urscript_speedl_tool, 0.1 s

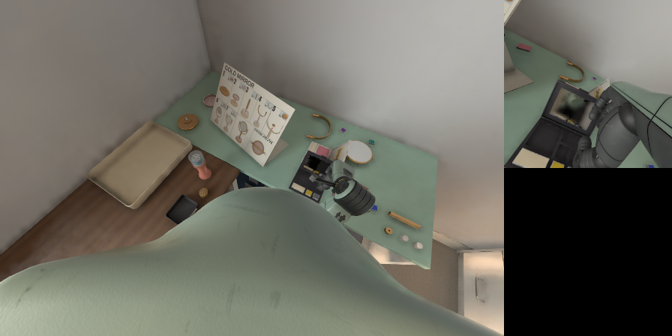R 291 622 290, -9 98 18, 58 -10 81, 21, tips 22 28 129, 23 84 131, 8 52 90, -13 48 80. Base. Camera 719, 0 88 48, 100 0 0

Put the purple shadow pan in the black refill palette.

speedl(in_tool([0.113, 0.202, -0.058, -0.18, -0.26, 0.11]), a=5)
rq_move(209)
set_thumb([0.000, 0.000, 0.000])
set_index([0.000, 0.000, 0.000])
set_middle([0.000, 0.000, 0.000])
set_ring([0.000, 0.000, 0.000])
set_base([0.000, 0.000, 0.00])
